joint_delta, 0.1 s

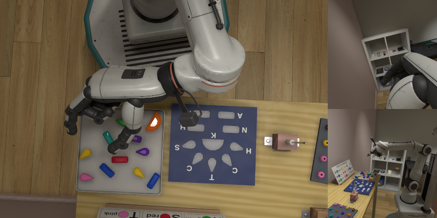R joints -11 -19 114 -103 111 116, 478 -184 253, 58 -53 -61, -55 -81 18, 44, tips 22 20 177, 22 109 178, 9 62 106, -14 57 94, -30 55 84. Torso joints 285. Base. Camera 498 -42 1011, -7 1 -100, 15 99 0

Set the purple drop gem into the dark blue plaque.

R498501514595435497488t500509500i500492500m500500500r501500500l500500500
